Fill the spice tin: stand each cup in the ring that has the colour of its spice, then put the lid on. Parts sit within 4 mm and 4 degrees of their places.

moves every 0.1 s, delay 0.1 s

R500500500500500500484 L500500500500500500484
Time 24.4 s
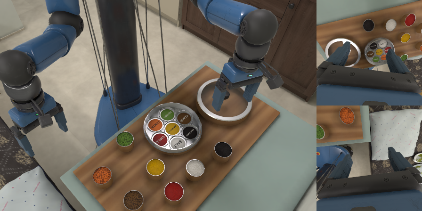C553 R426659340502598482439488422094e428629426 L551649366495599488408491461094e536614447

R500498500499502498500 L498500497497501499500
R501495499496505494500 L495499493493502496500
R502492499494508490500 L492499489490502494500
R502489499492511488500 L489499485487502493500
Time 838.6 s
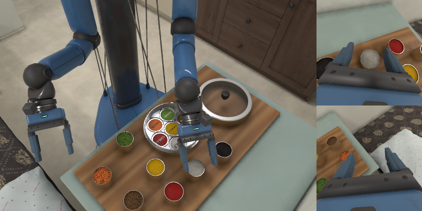C553 R427675336522559422404500472078e431666455 L532689335518558421403500478078e523659462

L500503499
L500502499
hold
hold
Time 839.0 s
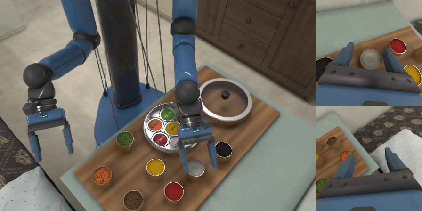C553 R427675336522559422404500472078e431666455 L532691334518558421403500478074e523659461

hold
hold
hold
hold
L500492501
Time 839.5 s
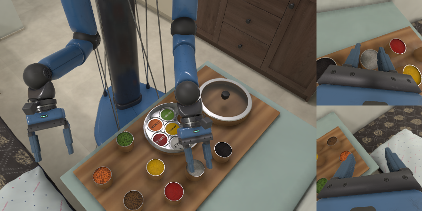C553 R427675336522559422404500472078e431666455 L532691334518558421403500478045e523659461

L500484501500500500533
L499479504
L498478507
L498489508
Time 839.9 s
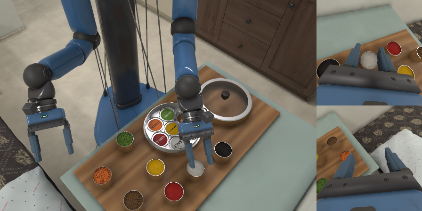C553 R427675336522559422404500472078e431666455 L532684336518558420403500478052e523659462

L498501506
L499504503
hold
hold
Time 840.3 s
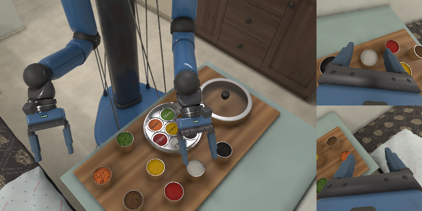C553 R427675336522559422404500472078e431666455 L531683338518558420403500478078e523660464

hold
L501506498
L501512495
L502514494
L501513494
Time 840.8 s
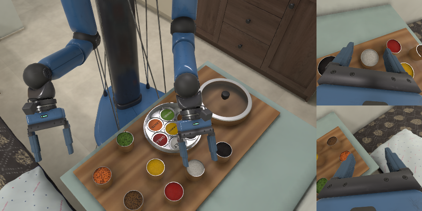C553 R427675336522559422404500472078e431666455 L531686337518558421403500478078e523659463

L501509496
L500505498500500500467
L500503499
L500502499
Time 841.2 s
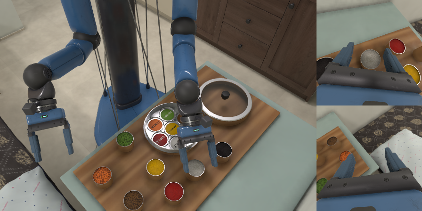C553 R427675336522559422404500472078e431666455 L532690335518558421403500478078e523659461

hold
L500500500
hold
hold
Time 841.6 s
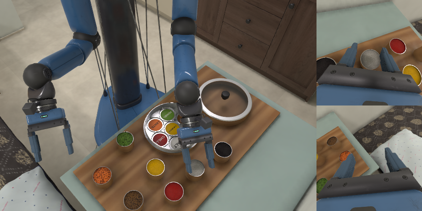C553 R427675336522559422404500472078e431666455 L532691334518558421403500478053e523659461

hold
hold
L500492500
L500484501500500500533
L499478504
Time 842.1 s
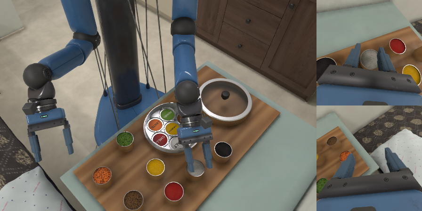C553 R427675336522559422404500472078e431666455 L532690335518558421403500478045e523659461

L498478507
L498489508
L499502507
hold
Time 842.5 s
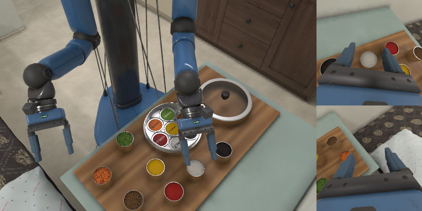C553 R427675336522559422404500472078e431666455 L531682337518558421403500478077e523659463

hold
hold
L501507497
L501513495
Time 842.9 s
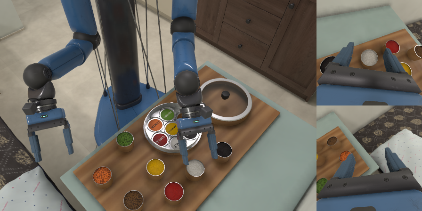C553 R427675336522559422404500472078e431666455 L531683338518558421403500478078e523660464

L501514494
L501512494
L501509496
L501506498500500500467
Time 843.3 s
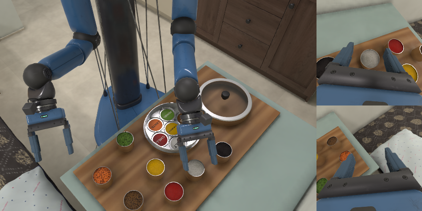C553 R427675336522559422404500472078e431666455 L532689335518558421403500478078e523659462

L500503499
L500502499
hold
hold
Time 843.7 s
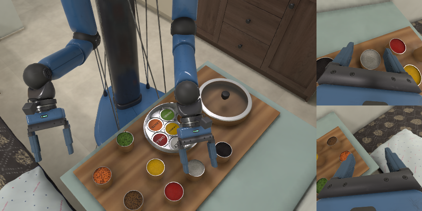C553 R427675336522559422404500472078e431666455 L532691334518558421403500478078e523659461

hold
hold
hold
hold
L500492500
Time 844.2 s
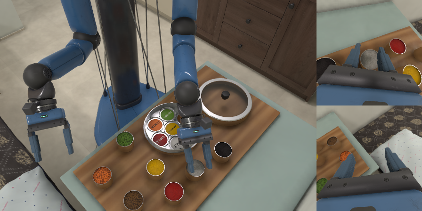C553 R427675336522559422404500472078e431666455 L532691334518558421403500478045e523659461

L500484501500501500533
L499478504
L498478508
L498489508
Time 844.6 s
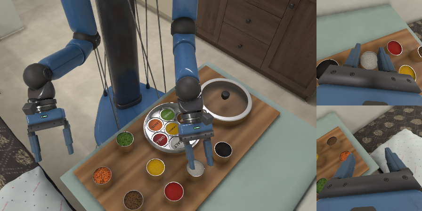C553 R427675336522559422404500472078e431666455 L532685335518558420402500478045e523659461

L499502506
L499504503
hold
hold
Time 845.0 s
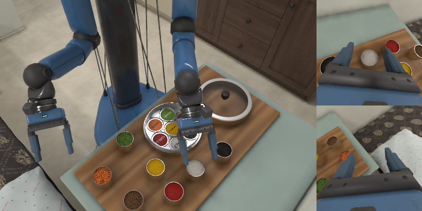C553 R427675336522559422404500472078e431666455 L531683338518558420402500478078e523660464

hold
L501507498
L502513495
L502514494
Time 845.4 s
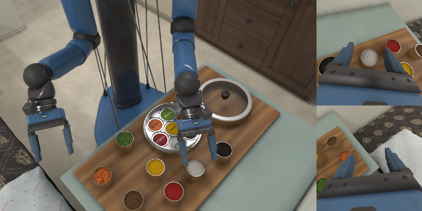C553 R427675336522559422404500472078e431666455 L531685337518558421402500478078e523660463

L501512495
L501509496
L501505497499500500467
L500503499
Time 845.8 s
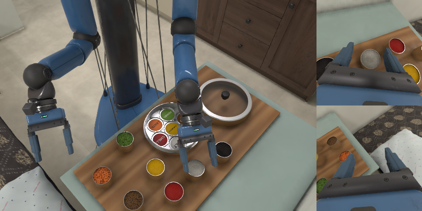C553 R427675336522559422404500472078e431666455 L532690335518558420402500478078e523659462

L500502500
L500501500
hold
hold
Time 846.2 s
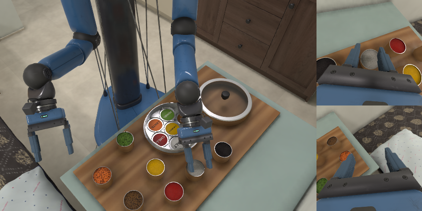C553 R427675336522559422404500472078e431666455 L532691335518557420402500478045e523659462

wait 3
L500492500
L500484501500500500533
L499478504
L498478507
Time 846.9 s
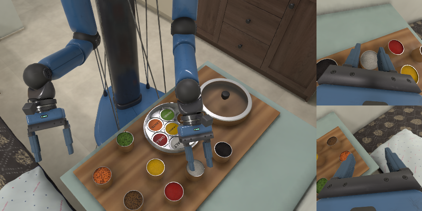C553 R427675336522559422404500472078e431666455 L532688335518557420402500478045e523659462

L498489508
L499501506
L499504503
hold
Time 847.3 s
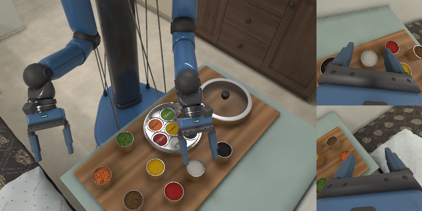C553 R427675336522559422404500472078e431666455 L531682337518557420402500478078e523660464

L500501500
hold
L500501500
L501506498
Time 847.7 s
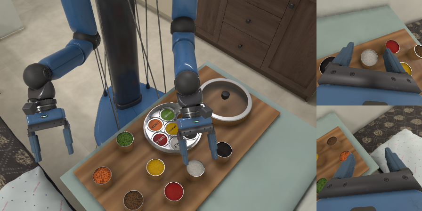C553 R427675336522559422404500472078e431666455 L531683338518557420402500478078e523660464

L501511495
L501513494
L501513494
L501509496
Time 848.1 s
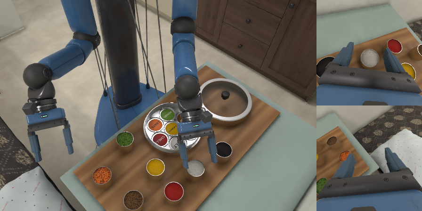C553 R427675336522559422404500472078e431666455 L531687336518557420402500478078e523659463

L501505497500500500467
L501503499
L500502500
L500501500
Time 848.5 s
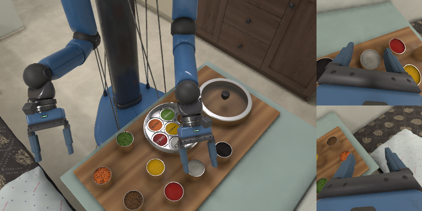C553 R427675336522559422404500472078e431666455 L532691335518557420402500478078e523659461

hold
hold
hold
hold
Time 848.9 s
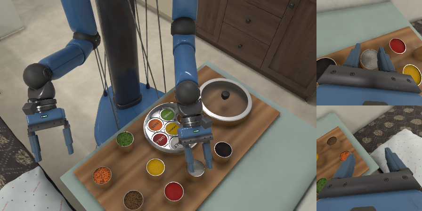C553 R427675336522559422404500472078e431666455 L532691335518558420402500478045e523659461

hold
L500492500
L499484501500500500533
L499479504
L499479508
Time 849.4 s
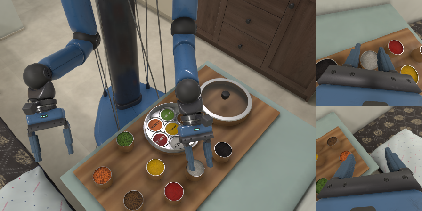C553 R427675336522559422404500472078e431666455 L532687335518557420402500478045e523659461

L498489508
L498501506
hold
L500502501
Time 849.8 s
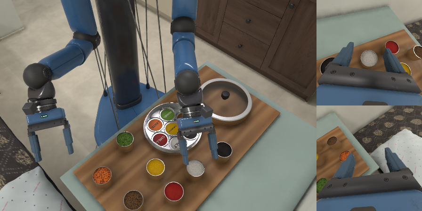C553 R427675336522559422404500472078e431666455 L531683338518558420402500478078e523660464

hold
hold
L501506497
L501512495
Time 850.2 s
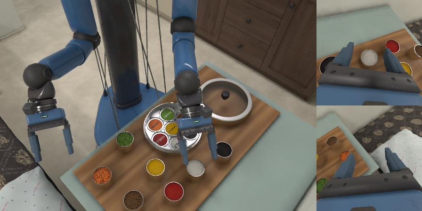C553 R427675336522559422404500472078e431666455 L531683338518558420402500478078e523660464

L501513494
L501512494
L501509496
L501506497500500500467
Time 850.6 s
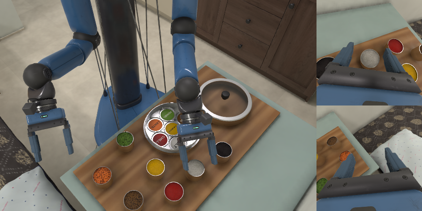C553 R427675336522559422404500472078e431666455 L532689335518558420402500478078e523659462

L501503498
L500502499
hold
hold
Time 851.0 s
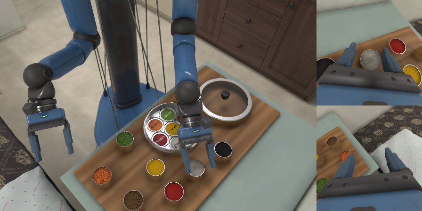C553 R427675336522559422404500472078e431666455 L532691334518558420402500478060e523659461

hold
hold
hold
L500492501
L500484501500500500533
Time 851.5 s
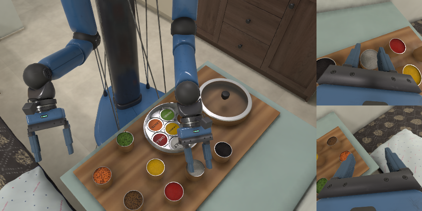C553 R427675336522559422404500472078e431666455 L532691334518558420402500478045e523659461

L499478504
L499478507
L499489508
L499501507
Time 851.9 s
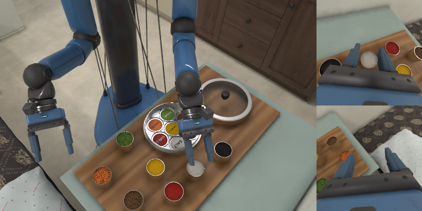C553 R427675336522559422404500472078e431666455 L532682337518558420402500478054e523659462

L499504504
hold
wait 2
L500500500
hold
